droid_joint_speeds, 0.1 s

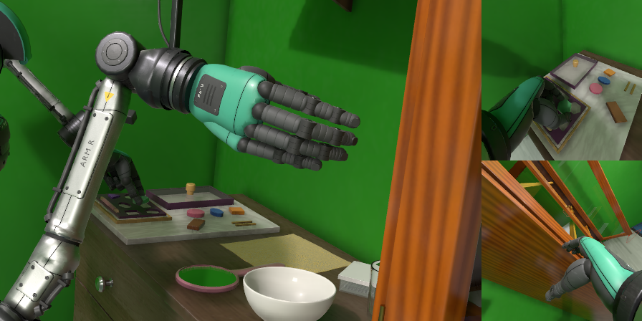R joints 27 25 6 144 -14 -94 109, 487 -360 1190, 98 5 -18, 4 -100 -3, 96, tips 15 -12 123, 21 106 124, 4 106 125, -13 107 122, -28 104 102. L joints 61 113 -96 128 10 -47 157, 355 529 838, 54 -10 -83, -17 -98 0, 16, tips 15 -25 124, 15 -68 125, 7 -44 68, -10 -41 61, -21 -40 55. Torso joints 240. Base. Camera 260 -1123 1312, 18 96 -22, 98 -16 10

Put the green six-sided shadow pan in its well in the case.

[0.00, 0.00, 0.00, 0.00, 0.00, 0.00, 0.00, 0.00, 0.000, 0.000, 0.000, 0.000, 0.000, 0.000, 0.000, 0.000, 0.000, 0.000, 0.000, 0.000, 0.000, 0.000, 0.000, 0.00, 0.00, 0.00, 0.00, 0.00, 0.00, 0.00, 0.99, 0.000, 0.000, 0.000, 0.000, 0.000, 0.000, 0.000, 0.000, 0.000, 0.000, 0.000, 0.000, 0.000, 0.000, 0.000, 0.000, 0.000, 0.000, 0.00]
